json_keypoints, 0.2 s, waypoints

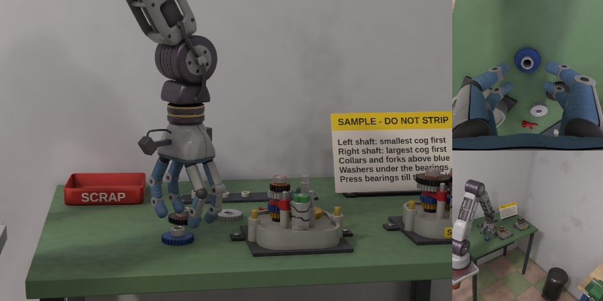R 682 197 46, -1 0 -100, -61 79 1, 57, tips 19 -36 147, 18 36 147, -18 35 146, -18 -36 146. Camera 581 -983 406, 14 97 -21, 99 -14 0
{"arm": {"points": [682.7, 196.0, 166.2, 705.4, 166.1, 45.9, 658.7, 226.9, 46.5], "thumb": [18.6, -36.4, 147.1], "index": [18.4, 36.2, 146.5], "middle": [-18.4, 35.1, 146.1], "ring": [-18.4, -35.7, 146.3]}}

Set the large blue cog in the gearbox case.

{"arm": {"points": [682.4, 196.4, 151.1, 704.9, 166.6, 30.9, 658.4, 227.1, 31.4], "thumb": [18.6, -36.3, 147.1], "index": [18.4, 35.9, 146.5], "middle": [-18.4, 35.5, 146.2], "ring": [-18.4, -36.1, 146.4]}}
